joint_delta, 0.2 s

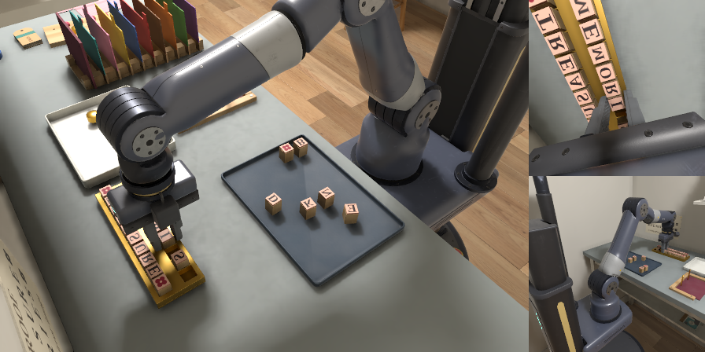R joints -2 41 58 0 81 92, 602 19 828, 0 1 -100, -100 1 0, 24. Torso joints 284. Base. Camera 706 423 1390, -39 -55 -74, -82 58 0

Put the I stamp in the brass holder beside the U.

R499500501500499500510
